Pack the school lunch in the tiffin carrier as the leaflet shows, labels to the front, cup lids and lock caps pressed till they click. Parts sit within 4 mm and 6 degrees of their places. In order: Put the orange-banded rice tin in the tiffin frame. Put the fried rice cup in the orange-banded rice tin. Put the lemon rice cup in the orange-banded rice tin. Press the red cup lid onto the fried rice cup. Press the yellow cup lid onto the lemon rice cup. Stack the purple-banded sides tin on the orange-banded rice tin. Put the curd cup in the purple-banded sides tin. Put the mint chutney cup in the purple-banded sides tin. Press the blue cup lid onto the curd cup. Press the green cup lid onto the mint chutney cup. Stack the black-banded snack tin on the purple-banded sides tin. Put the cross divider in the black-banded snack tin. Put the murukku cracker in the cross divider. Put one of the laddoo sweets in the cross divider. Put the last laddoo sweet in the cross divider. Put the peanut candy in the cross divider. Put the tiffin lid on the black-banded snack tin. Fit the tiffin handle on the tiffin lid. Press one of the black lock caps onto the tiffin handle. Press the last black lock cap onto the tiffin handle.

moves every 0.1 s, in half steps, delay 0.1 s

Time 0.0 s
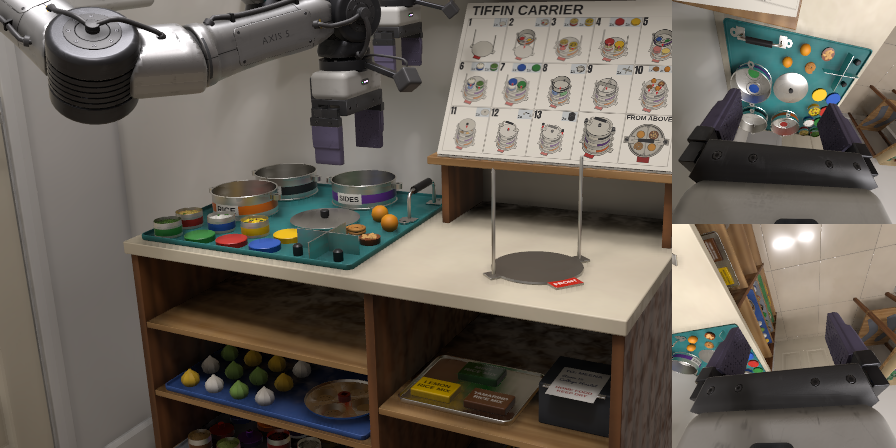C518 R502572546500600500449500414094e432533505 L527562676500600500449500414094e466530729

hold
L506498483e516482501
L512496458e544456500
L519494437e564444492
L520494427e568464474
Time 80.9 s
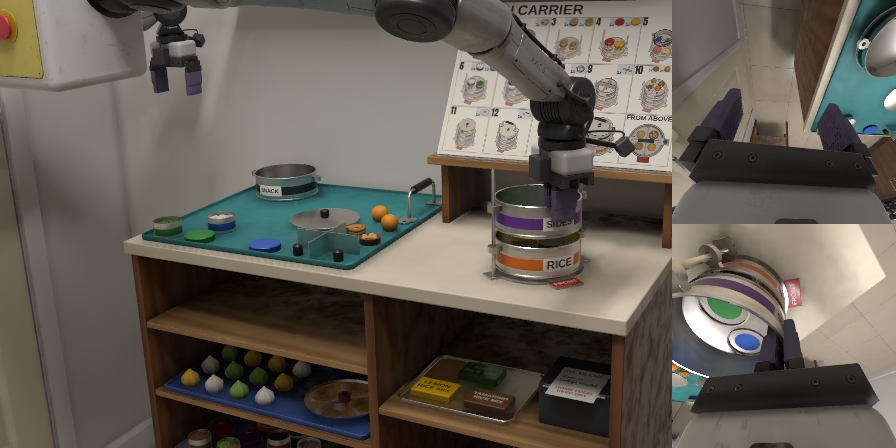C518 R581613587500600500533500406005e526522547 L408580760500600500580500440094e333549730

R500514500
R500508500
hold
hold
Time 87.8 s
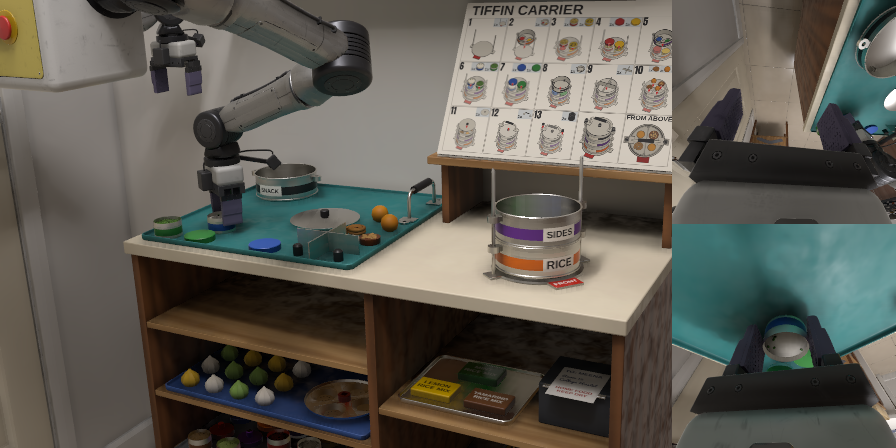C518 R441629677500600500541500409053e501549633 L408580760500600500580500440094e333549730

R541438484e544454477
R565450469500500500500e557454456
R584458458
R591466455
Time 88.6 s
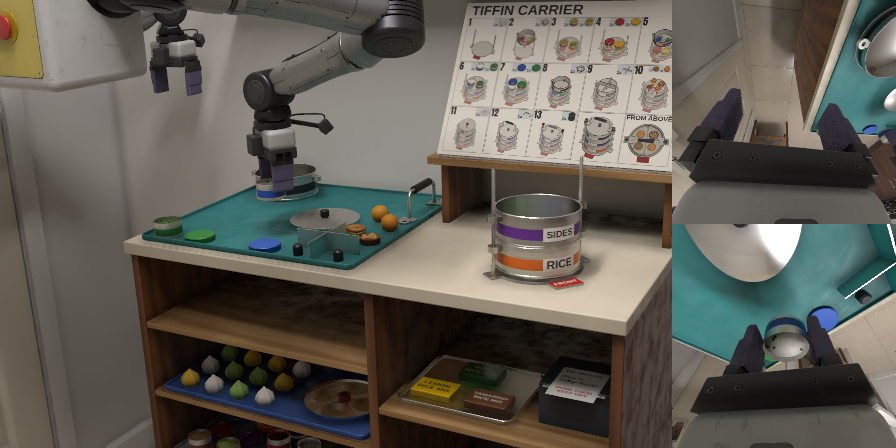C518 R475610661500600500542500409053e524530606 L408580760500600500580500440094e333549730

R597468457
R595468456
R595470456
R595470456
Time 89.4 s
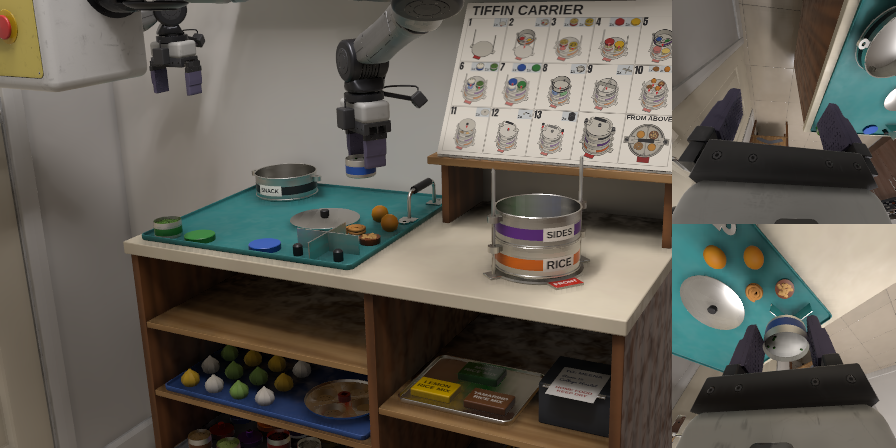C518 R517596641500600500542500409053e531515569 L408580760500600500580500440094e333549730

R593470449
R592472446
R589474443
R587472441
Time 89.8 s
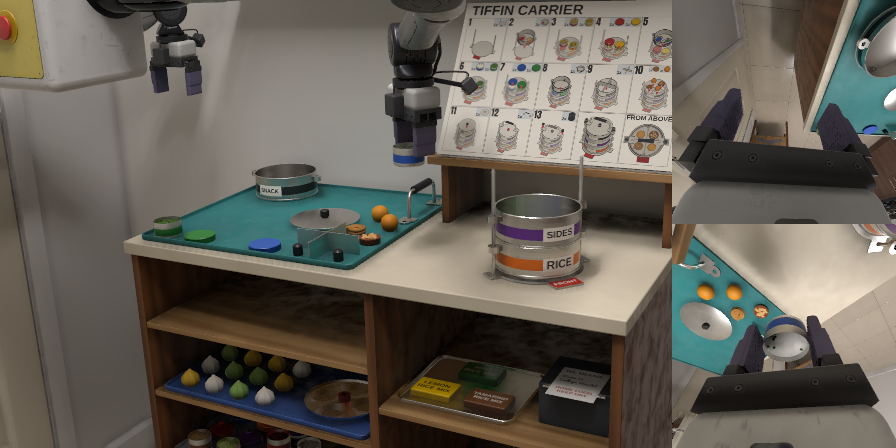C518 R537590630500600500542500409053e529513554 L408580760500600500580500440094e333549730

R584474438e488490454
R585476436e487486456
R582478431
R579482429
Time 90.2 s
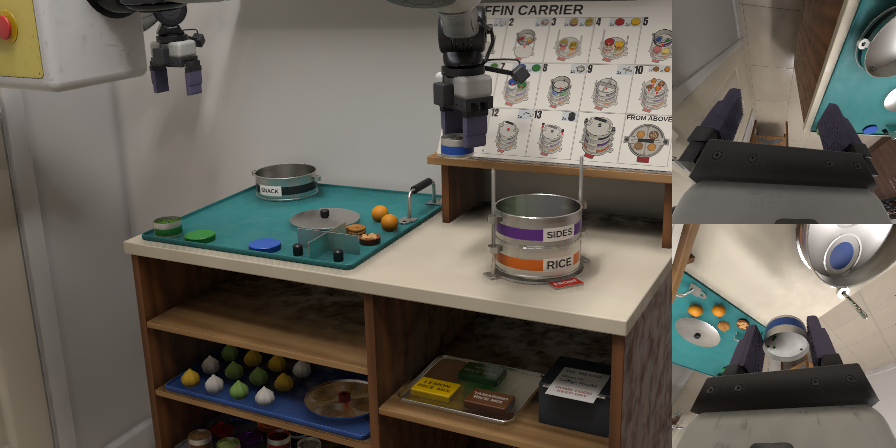C518 R556585615500600500542500409053e526511544 L408580760500600500580500440094e333549730

R572502431
R564528441
R545558460
R525578477
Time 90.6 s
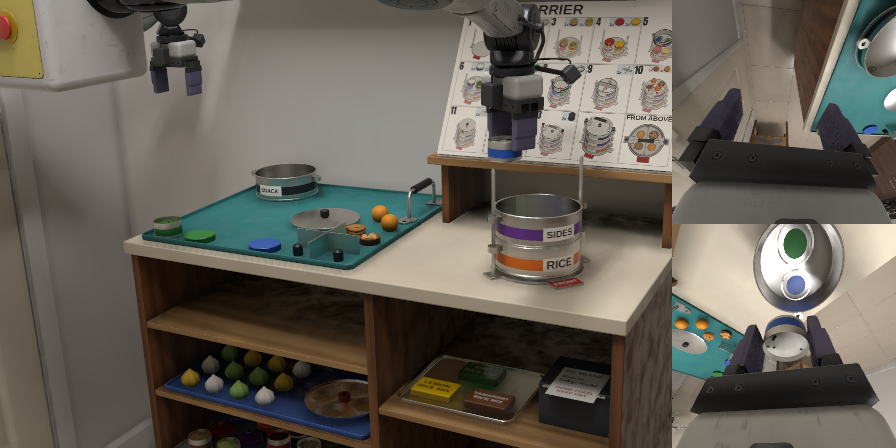C518 R569588603500600500541500409053e525513542 L408580760500600500580500440094e333549730

R510572491
R503552499
R500528500
R500512500
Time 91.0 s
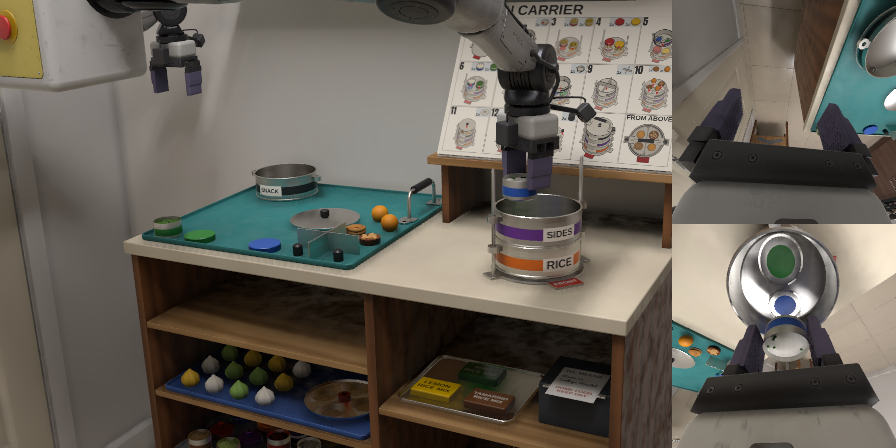C518 R571602601500600500542500409053e526516546 L408580760500600500580500440094e333549730

hold
hold
hold
R500520500
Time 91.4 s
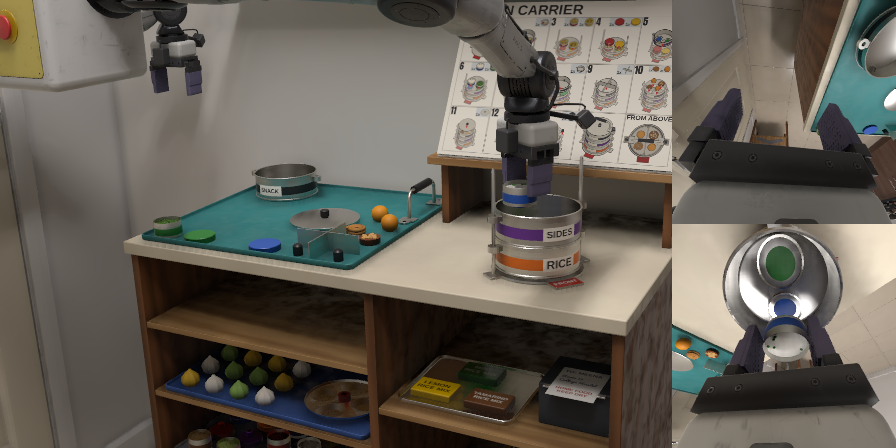C518 R571603601500600500541500409053e526516546 L408580760500600500580500440094e333549730

R500540500e508510522
R499548502e506508525
R499544502
R500536500
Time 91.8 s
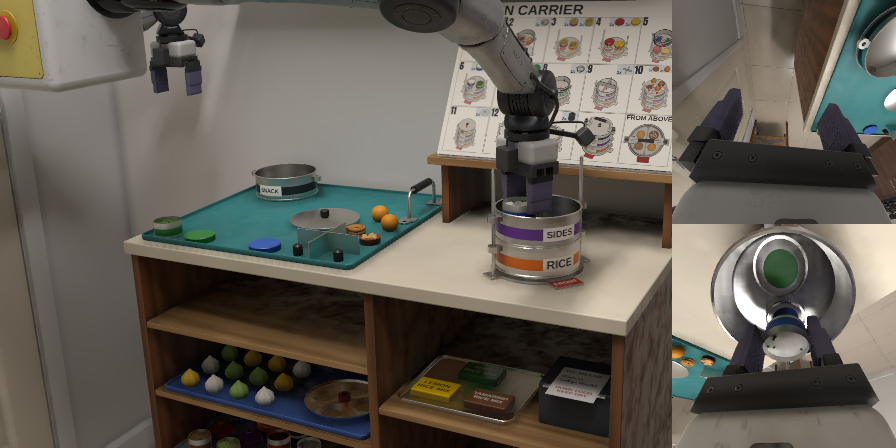C518 R571613601500600500542500409053e528519551 L408580760500600500580500440094e333549730

R500526500
R500518500
R500514500
hold
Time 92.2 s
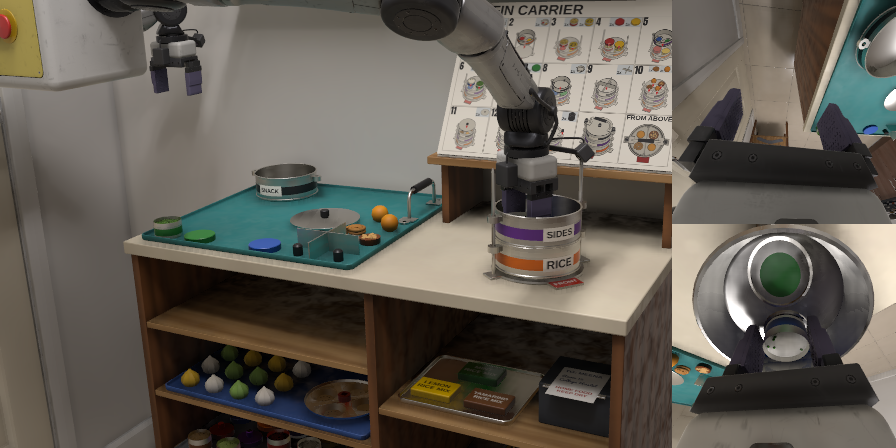C518 R571617601500600500542500409053e528521553 L408580760500600500580500440094e333549730

hold
R500502500500502500510
R500502500500502500507
R500502500500500500500
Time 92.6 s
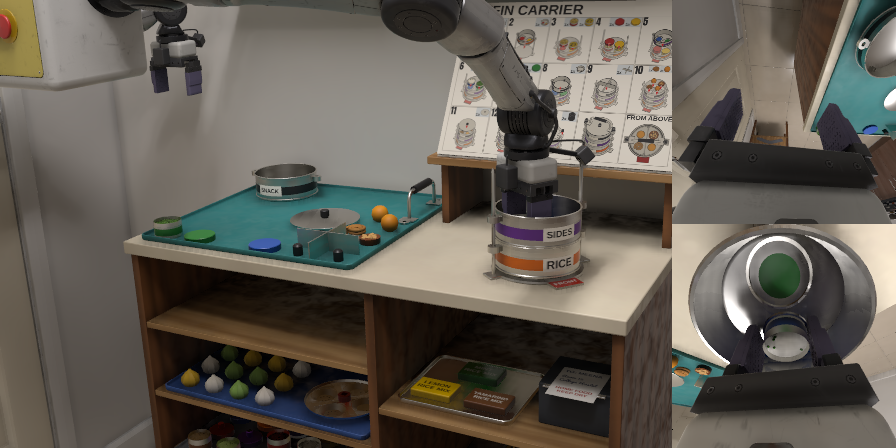C518 R571617601500600500541500409053e528521553 L408580760500600500580500440094e333549730

hold
hold
hold
R500494500
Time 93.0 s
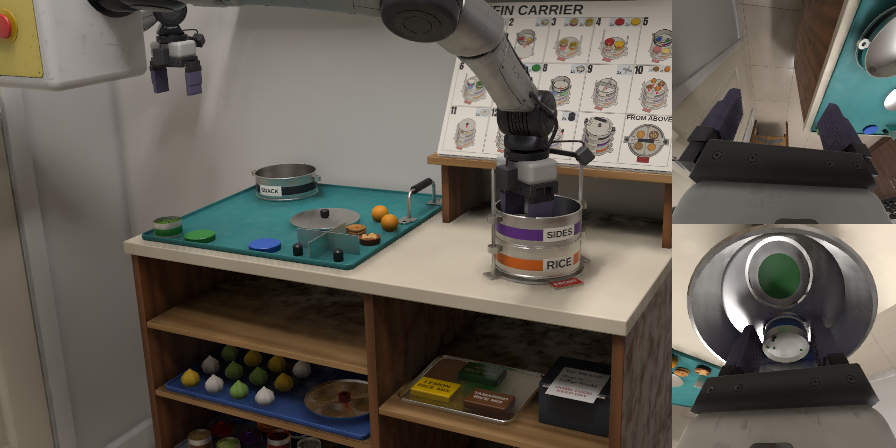C518 R571617601500600500541500409060e528521553 L408580760500600500580500440094e333549730

R500468500
R500440500
R499416502
R492402506
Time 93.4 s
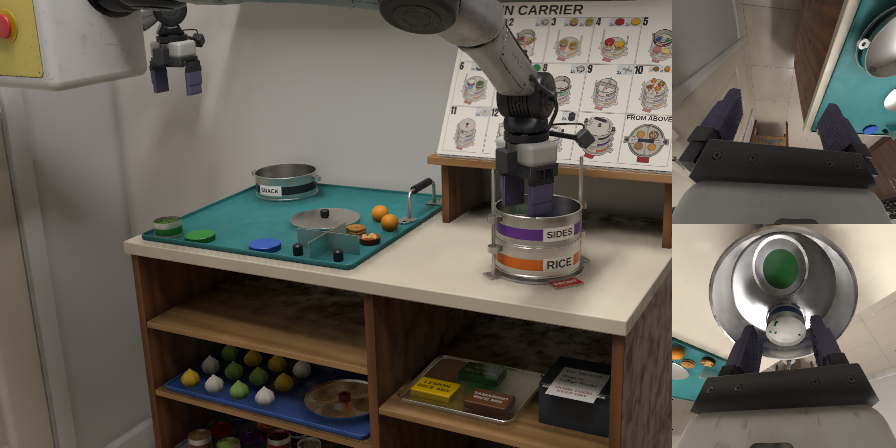C518 R571606601500600500541500409060e527517547 L408580760500600500580500440094e333549730

R475402517
R458414530
R438438547
R423460559
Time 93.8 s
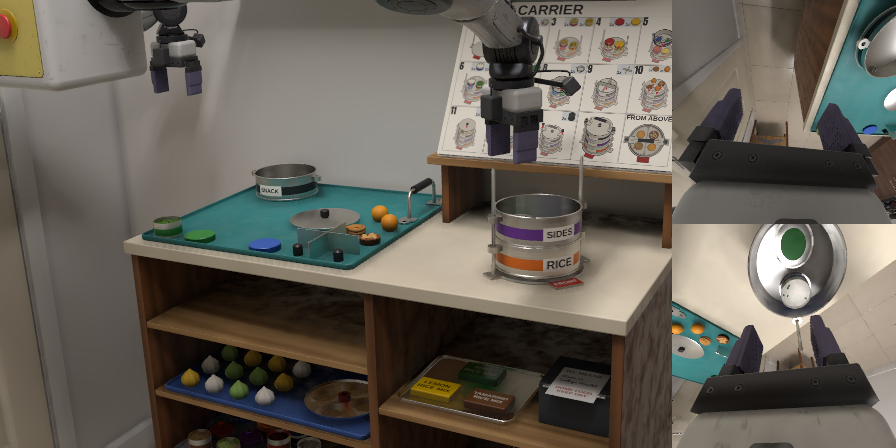C518 R560586609501600500541500409060e525512541 L408580760500600500580500440094e333549730

R415476564e509490518
R413484566e511490525
R412490561e513494532
R409494558e513494536
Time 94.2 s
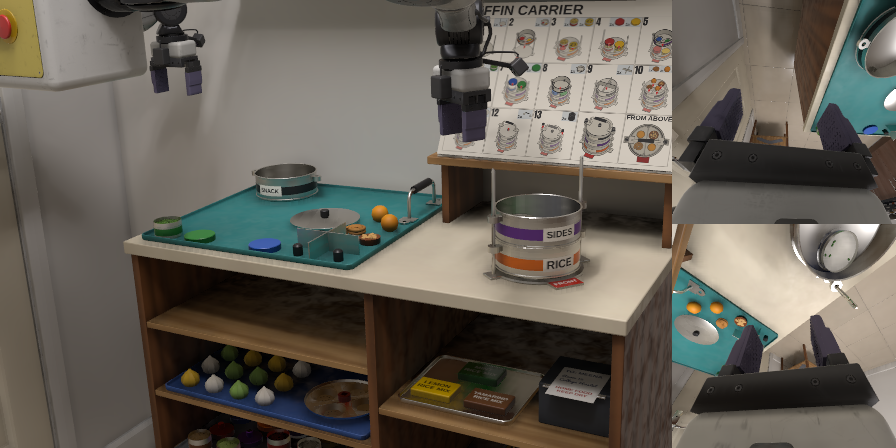C518 R543583622501600500541500409060e527511546 L408580760500600500580500440094e333549730

R408498555
R404504552499498502508
R404510548
R402512545502500501500
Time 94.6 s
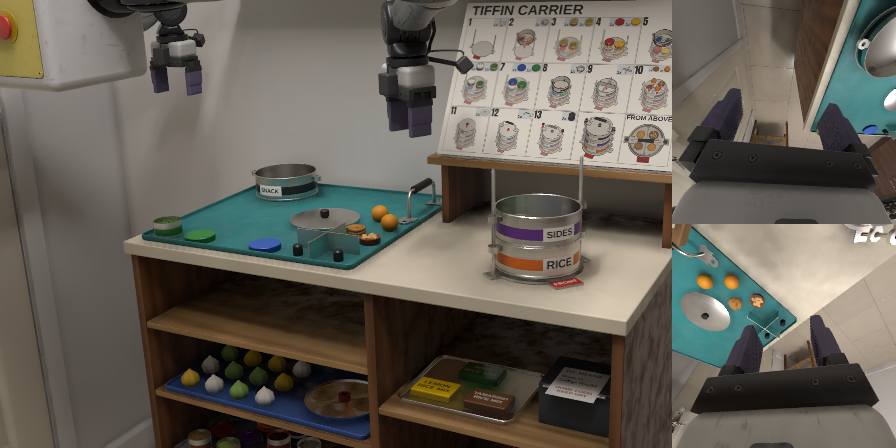C518 R522583633500600499542499409060e530511556 L408580760500600500580500440094e333549730

R404514542e511504563
R403518539
R403520539
R399524536
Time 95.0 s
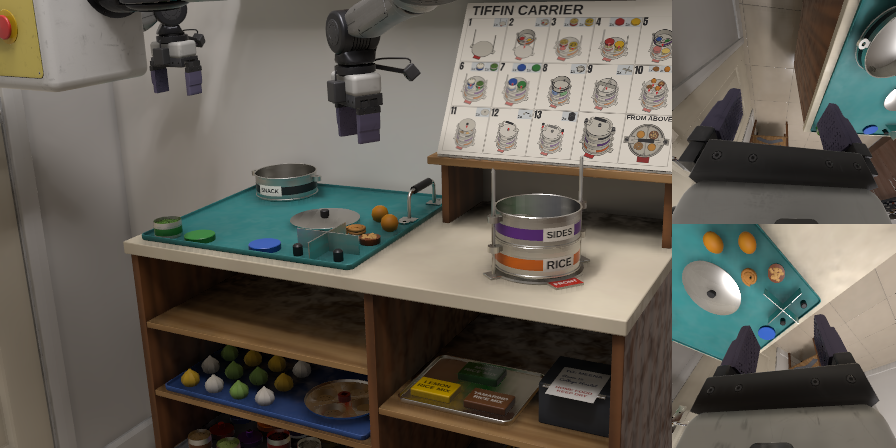C518 R498588643501600500541500409068e531513572 L408580760500600500580500440094e333549730

R401526532e498520588
R401526532
R401526532
R401528530
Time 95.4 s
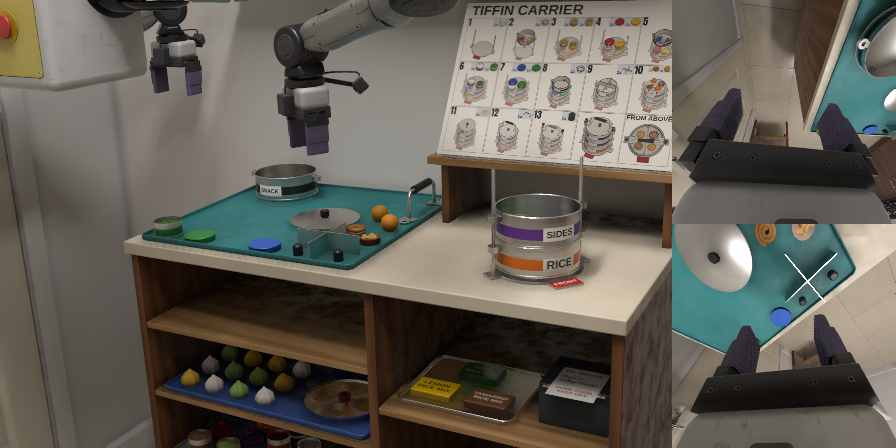C518 R478593649501600500541500409068e530519592 L408580760500600500580500440094e333549730

R401528530e471536600
R401526532e461536603
R403526533e455540597
R401526532e448544592
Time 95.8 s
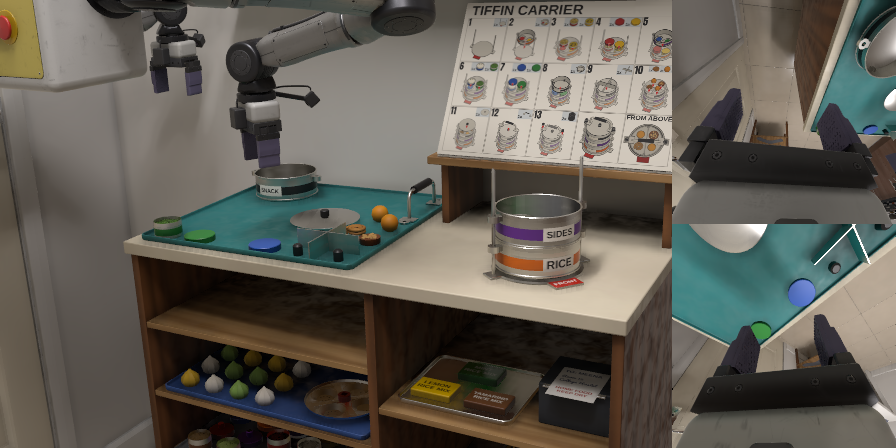C518 R457599656501600500541500409068e522527614 L408580760500600500580500440094e333549730

R401528532e440546590
R401526530e437544582
R401526530e430542578
R401526530e423542571
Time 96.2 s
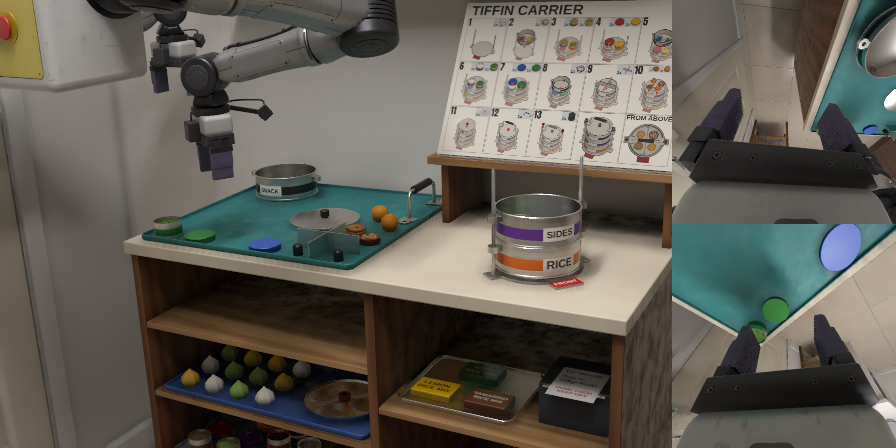C518 R434605663501600500541500409068e507537633 L408580760500600500580500440094e333549730

R401526532e419540566
R403530531e418540557
R420542526e425540542
R439552519
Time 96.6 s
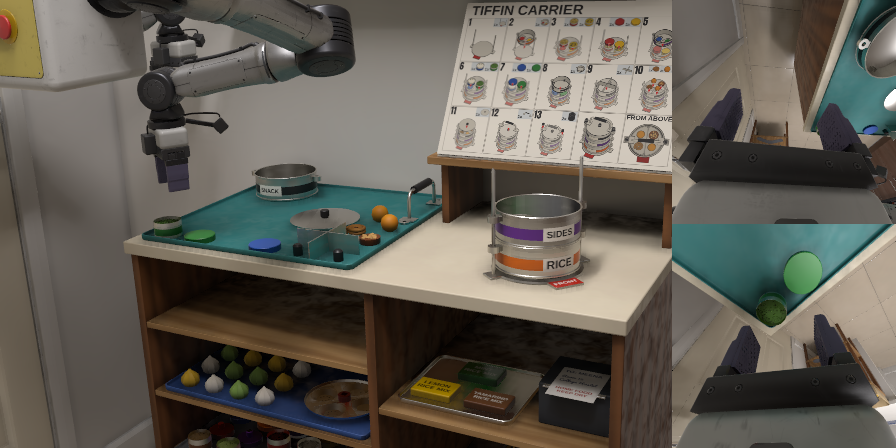C518 R414613669501600500541500409068e489546645 L408580760500600500580500440094e333549730

R467550510
R489540503
R500526500
R502512501
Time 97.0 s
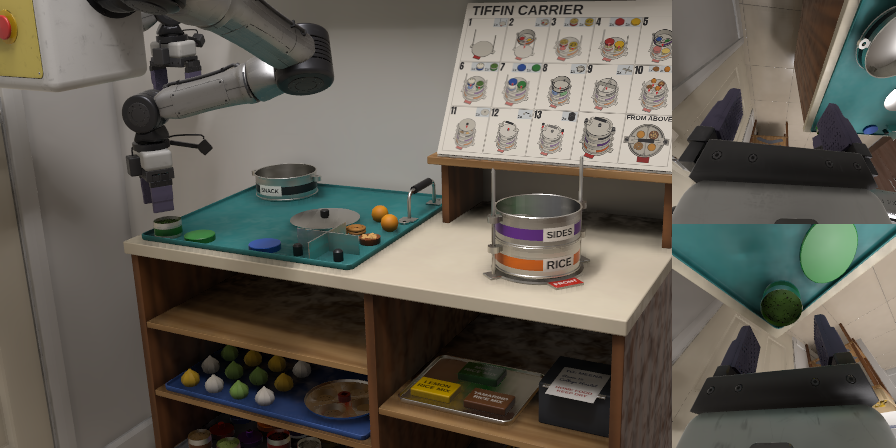C518 R409621670500600500541500409068e483552646 L408580760500600500580500440094e333549730

hold
R500502500
hold
R500500500
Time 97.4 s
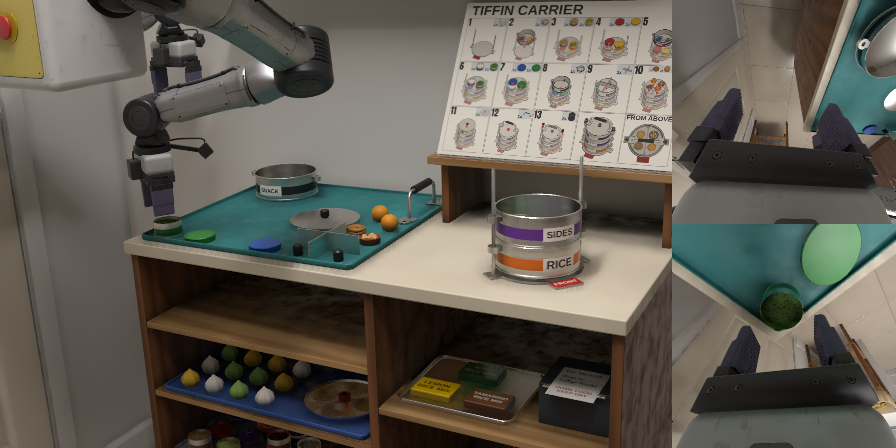C518 R409622670500600500541500409068e483553646 L408580760500600500580500440094e333549730

hold
hold
R500522500
R500542500
R499542497
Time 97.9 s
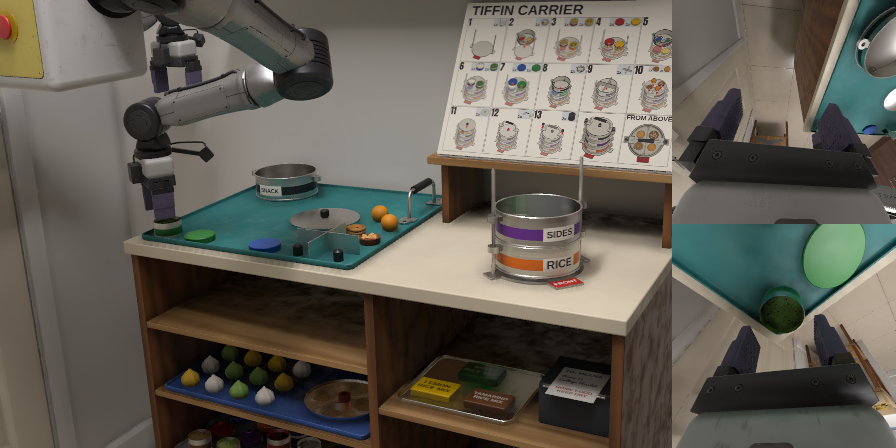C518 R409628670500600500541500409068e482555645 L408580760500600500580500440094e333549730

R501532498e492510497
R502516501e496502501
hold
R500500500
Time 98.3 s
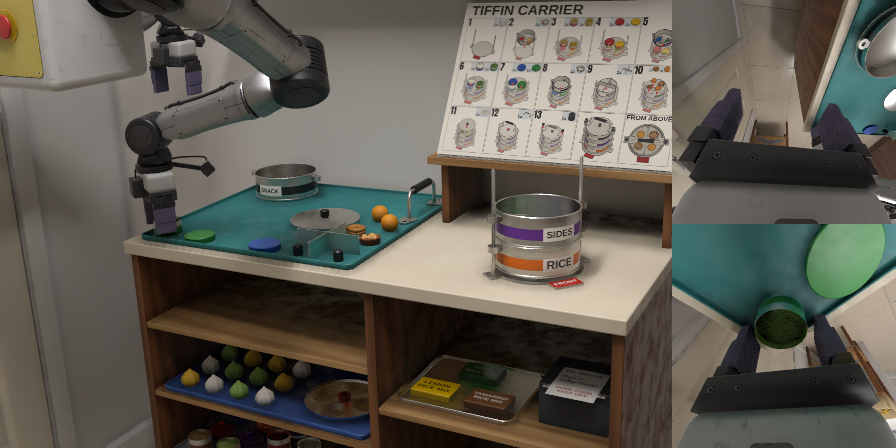C518 R409631671500600500541500409068e481557644 L408580760500600500580500440094e333549730

R500500500500500500494
R500500500
hold
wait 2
R500500500500500500494
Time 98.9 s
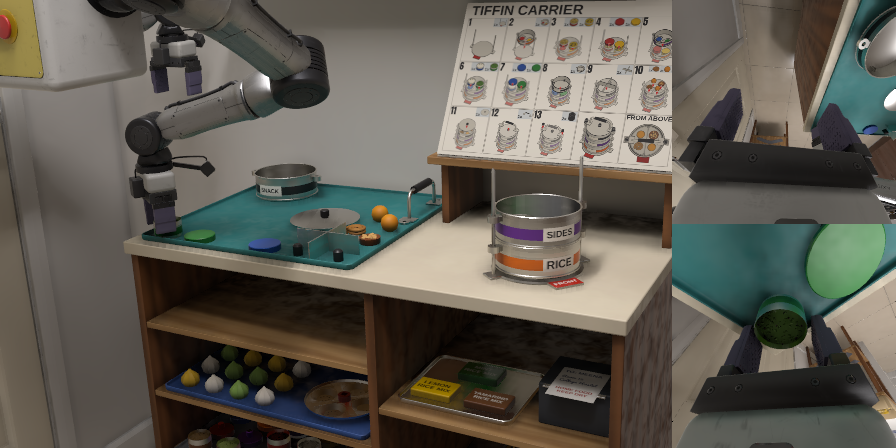C518 R409631670500600500541500409062e481557644 L408580760500600500580500440094e333549730

hold
R500500500500500500494
hold
R500500500500500500494
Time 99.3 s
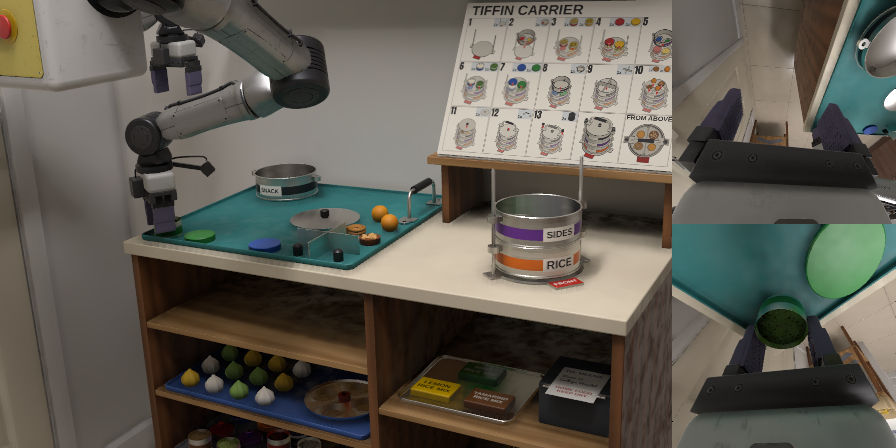C518 R409631670500600500541500409053e481557644 L408580760500600500580500440094e333549730

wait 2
R505472497
R515446494
R540444488
R568458481498502499500e565460475
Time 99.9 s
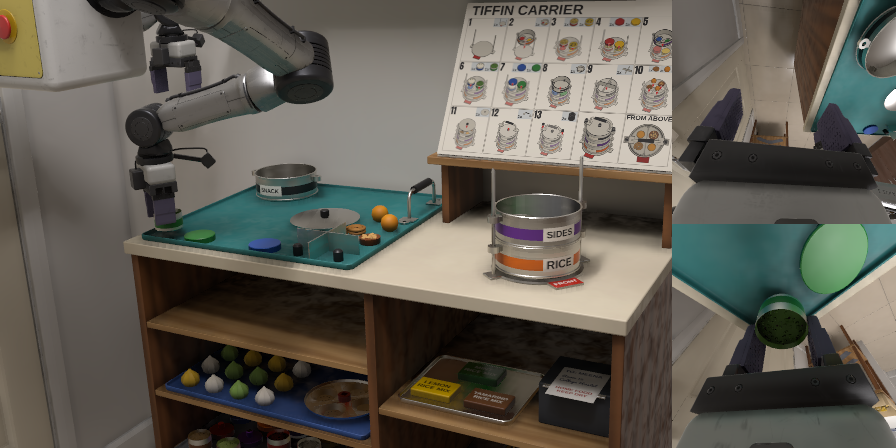C518 R413622669500600501541500409053e487552643 L408580760500600500580500440094e333549730

R589472473e577460460
R599480470500502500500e582464443
R601482469500504500500e581464434
R602484467e576462431
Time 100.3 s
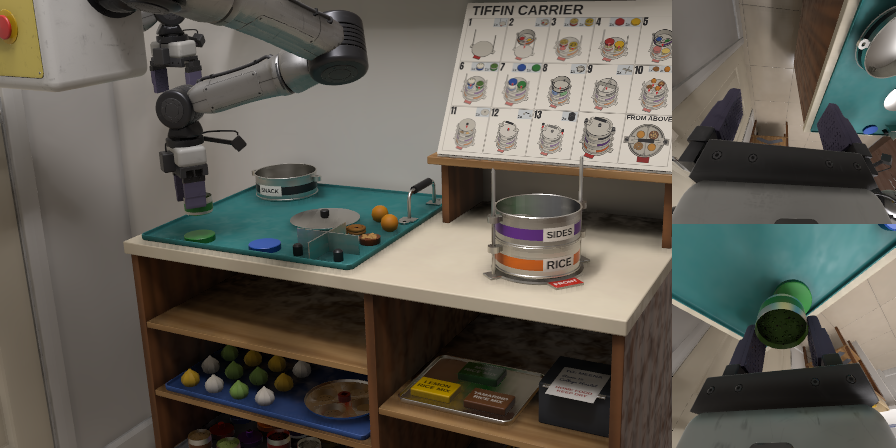C518 R431617664500600500540500408053e505544632 L408580760500600500580500440094e333549730

R604484467500502500500e572458425
R602484467500504500500e565458420
R602484467e557458418
R602484467498502499500e552458414
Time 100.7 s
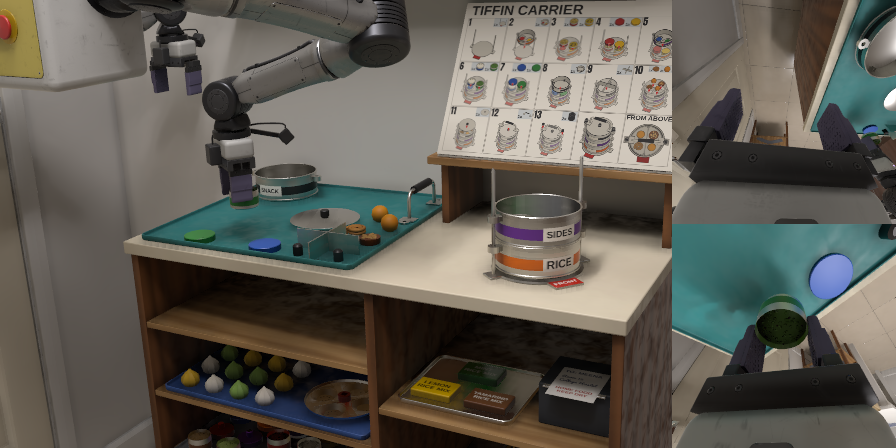C518 R454614656500600501537501407053e520534614 L408580760500600500580500440094e333549730

R603482465498504499500e544458412
R601484464500504500500e537462409
R599484464e531462409
R599484462500502500500e524462411
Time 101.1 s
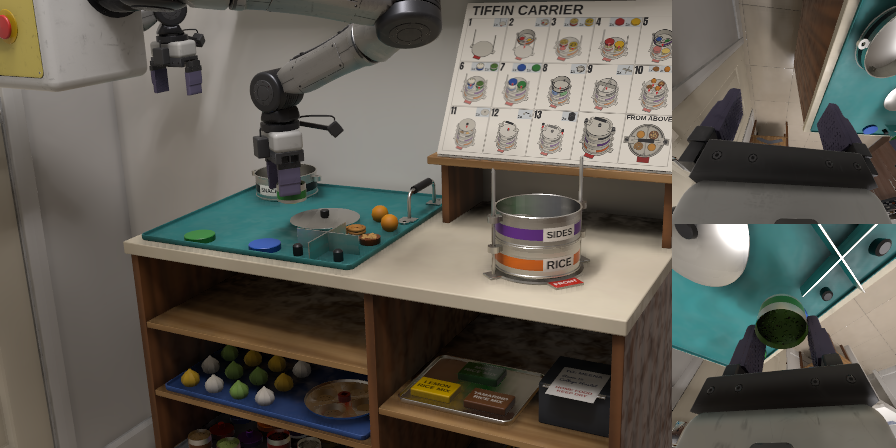C518 R477610649500600500535500406053e529525594 L408580760500600500580500440094e333549730

R601482462500504500500
R602482460499504497500
R598484459499504497500
R599484457500504500500e500472424
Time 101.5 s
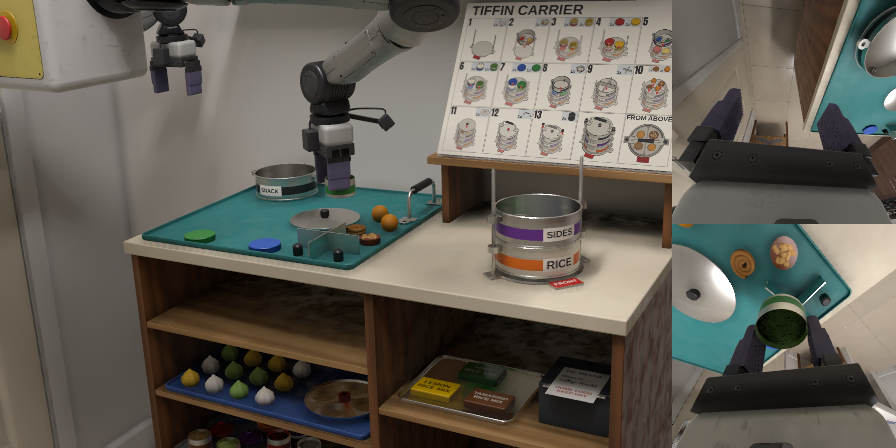C518 R499606640500600500533500406053e531519574 L408580760500600500580500440094e333549730

R598482459
R601482458500504500500
R599484455
R599484457501502498500
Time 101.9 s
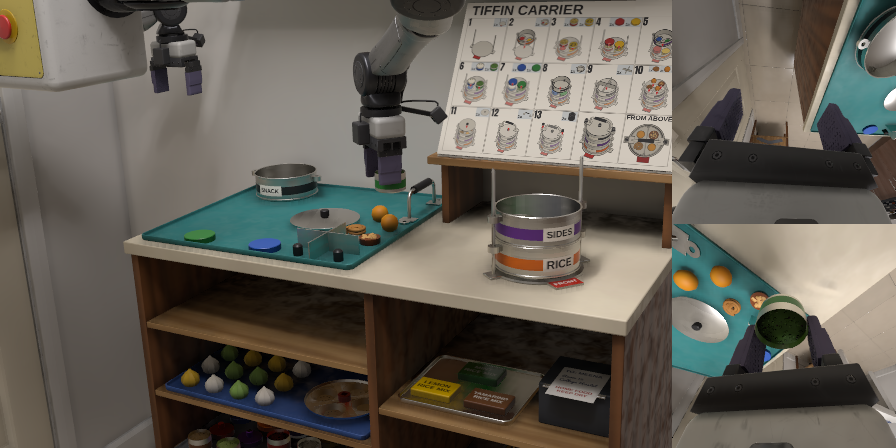C518 R521603631499600500531500405053e530515559 L408580760500600500580500440094e333549730

R599482457501504498500
R599484457
R599484457498502499500e494492475
R597484457498504499500e496488482
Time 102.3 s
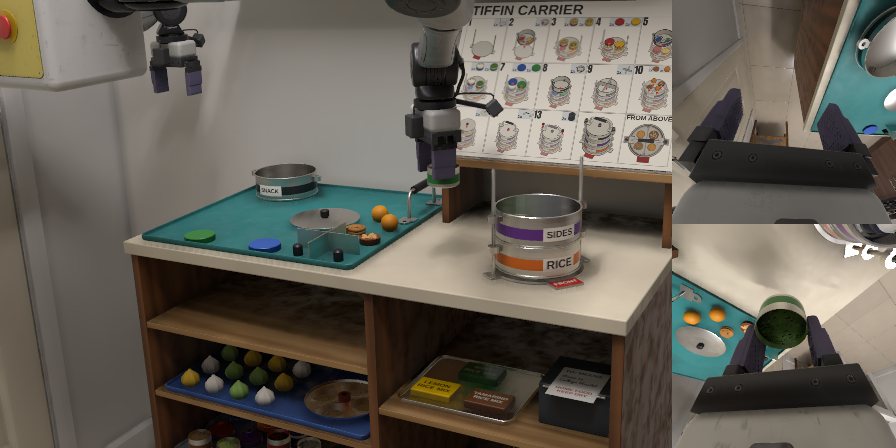C518 R546598620499600500529500404053e528513550 L408580760500600500580500440094e333549730

R599482457
R599482457501502498500
R597484457501504498500
R592488459
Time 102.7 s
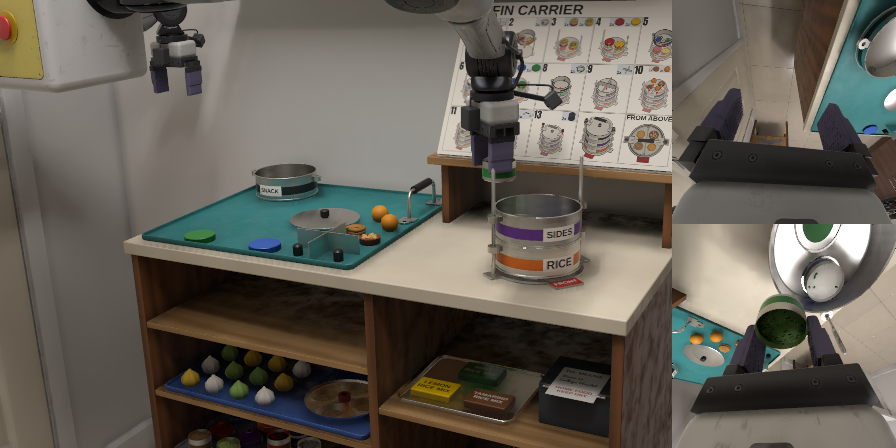C518 R567595610500600500526501403053e527513549 L408580760500600500580500440094e333549730

R578504467498502499500
R559524475498502499500
R532536487
R510538495e504506520
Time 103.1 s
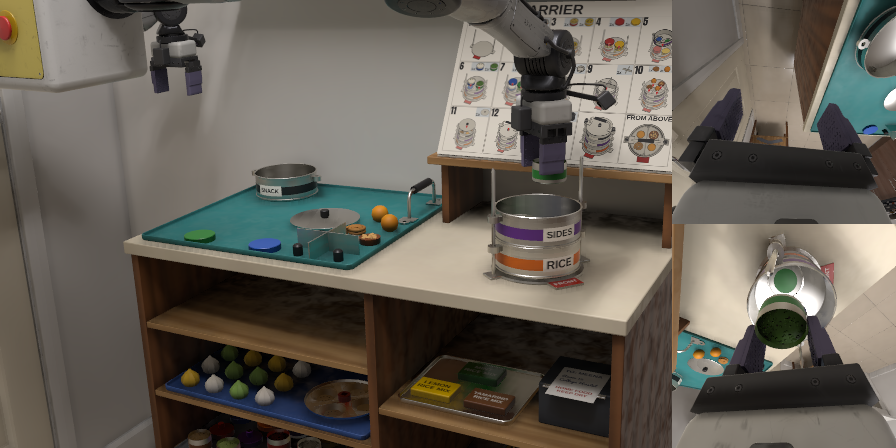C518 R580597605500600500525500403053e529515554 L408580760500600500580500440094e333549730

R500526500
R501512503
hold
R500500500
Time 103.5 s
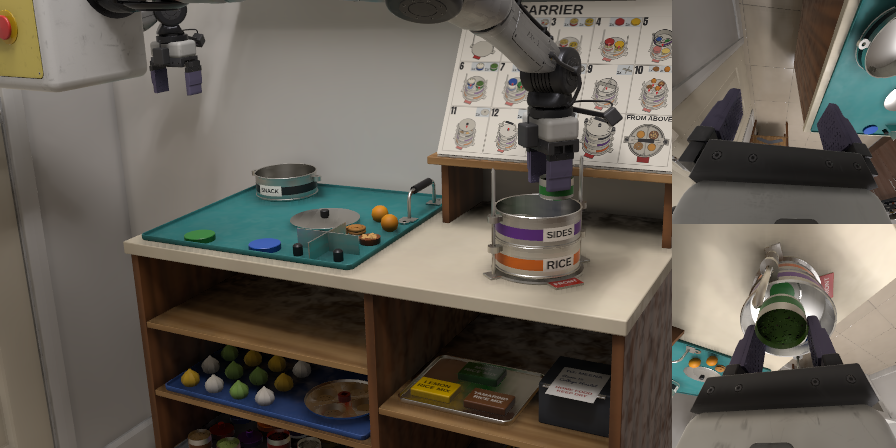C518 R581602605500600500525500403053e529516556 L408580760500600500580500440094e333549730

hold
hold
R500520500
R500540500
R498550499
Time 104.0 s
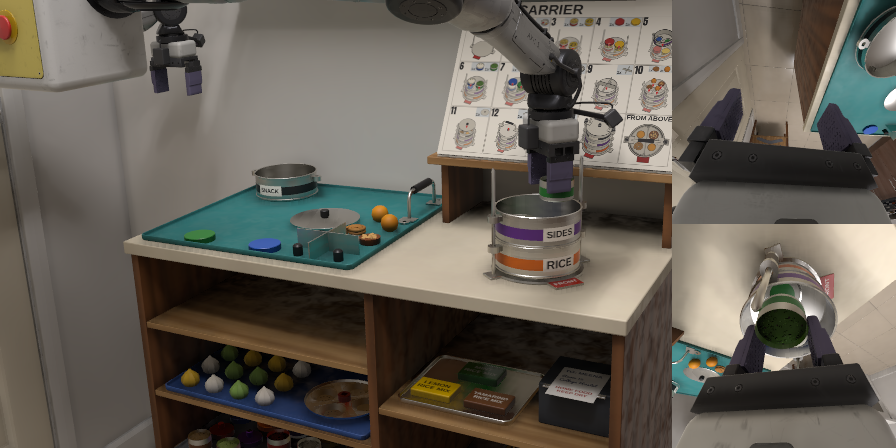C518 R581605605500600500525500403053e529518558 L408580760500600500580500440094e333549730

R499546502
R502536501
R500524500
R500518500
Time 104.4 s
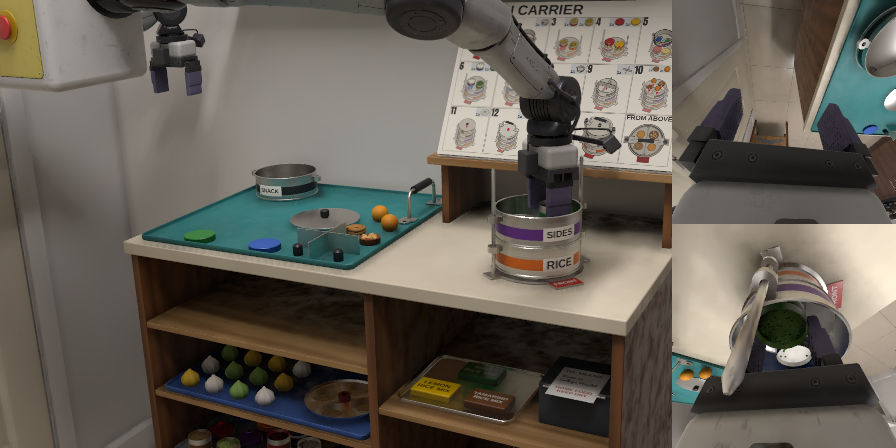C518 R581615605500600500525500403053e530522561 L408580760500600500580500440094e333549730

R500514500
R501508498
hold
hold
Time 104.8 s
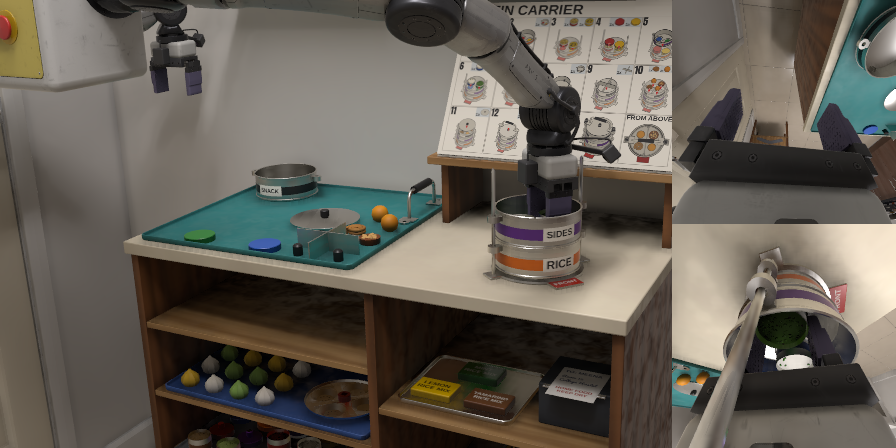C518 R581617605500600500525500403053e530523562 L408580760500600500580500440094e333549730

R500500500
R500500500500500500510
R500500500500500500507
hold
hold
